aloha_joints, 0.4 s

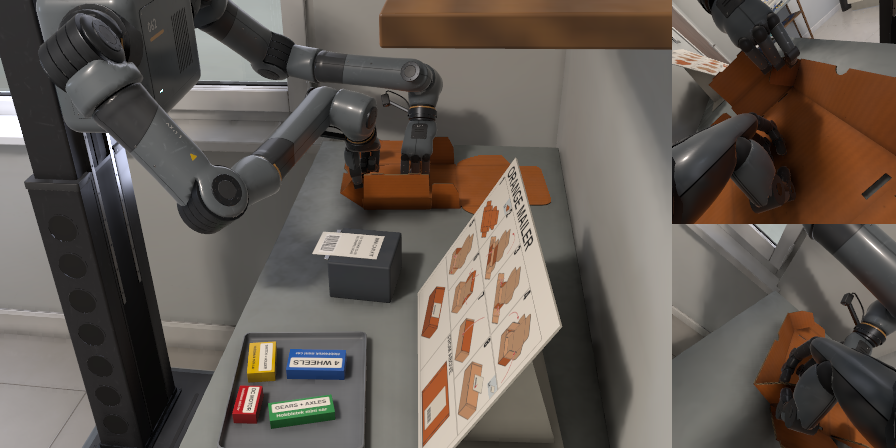R joints 36 14 -59 98 48 -69 -19, 431 143 52, 1 -7 -100, 1 100 -7, 0, tips 15 35 106, 25 54 106, 6 46 62, -14 43 56. L joints 21 41 -21 83 79 -82 -77, 530 272 -1, 0 5 -100, 2 100 5, 6, tips 17 -30 106, 25 -62 106, 6 -44 74, -13 -40 65. Torso joints 699. Base. Camera 671 -1241 778, -18 85 -50, 98 18 -5
[0.374, 0.716, -0.360, 1.442, 1.374, -1.431, -1.337, 0.07, 0.017, -0.030, 0.106, 0.025, -0.062, 0.106, 0.006, -0.044, 0.074, -0.013, -0.040, 0.065, 0.633, 0.241, -1.021, 1.707, 0.845, -1.207, -0.329, 0.00, 0.015, 0.035, 0.106, 0.025, 0.054, 0.106, 0.006, 0.046, 0.062, -0.014, 0.043, 0.056, 0.699, 0.000, 0.000, 0.000]

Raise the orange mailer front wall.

[0.376, 0.708, -0.369, 1.417, 1.367, -1.421, -1.353, 0.10, 0.017, -0.028, 0.107, 0.025, -0.064, 0.108, 0.006, -0.044, 0.073, -0.013, -0.040, 0.065, 0.636, 0.236, -1.020, 1.687, 0.855, -1.206, -0.335, 0.03, 0.016, 0.032, 0.106, 0.026, 0.057, 0.106, 0.006, 0.046, 0.064, -0.013, 0.043, 0.056, 0.698, 0.000, 0.000, 0.000]
